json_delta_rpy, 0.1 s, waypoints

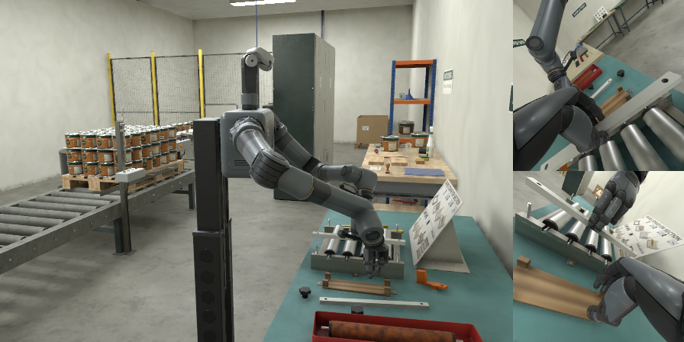R 504 -274 76, 1 5 -100, 38 92 5, 33, tips 16 22 124, 26 72 125, 6 72 125, -13 40 67. L 461 -112 140, -1 -5 -100, 15 99 -5, 17, tips 17 -28 124, 25 -61 125, 6 -62 124, -14 -43 56. Base. Camera 354 -1619 666, -17 97 -19, 99 17 -1

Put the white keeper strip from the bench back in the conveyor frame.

{"right": {"position": {"x": -1.3, "y": -23.3, "z": -5.0}, "rotation": {"roll": 0.3, "pitch": -0.1, "yaw": 7.0}, "thumb": {"thumb_x": 0.0, "thumb_y": -0.3, "thumb_z": 0.0}, "index": {"index_x": -0.3, "index_y": 0.2, "index_z": 0.0}, "middle": {"middle_x": 0.0, "middle_y": 0.2, "middle_z": 0.1}, "ring": {"ring_x": 0.0, "ring_y": 0.0, "ring_z": 0.1}}, "left": {"position": {"x": -2.1, "y": -14.0, "z": -4.3}, "rotation": {"roll": -0.2, "pitch": -0.2, "yaw": 1.6}, "grip": 0.01, "thumb": {"thumb_x": 2.0, "thumb_y": -17.0, "thumb_z": -5.0}, "index": {"index_x": -1.0, "index_y": 9.1, "index_z": -3.3}, "middle": {"middle_x": 0.0, "middle_y": 7.6, "middle_z": -3.1}, "ring": {"ring_x": 0.1, "ring_y": 0.2, "ring_z": 0.3}}}
